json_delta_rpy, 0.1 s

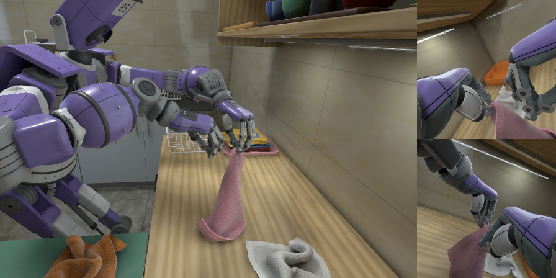R 490 -229 252, 32 20 -93, 94 -14 30, 0, tips 11 47 122, 23 49 125, 4 63 125, -12 51 122. L 576 -216 252, 10 -31 -95, -67 69 -29, 0, tips 13 -39 124, 22 -54 126, 4 -51 125, -13 -47 122. Base. Camera 449 -821 528, 6 92 -38, 100 -5 4

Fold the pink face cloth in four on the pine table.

{}
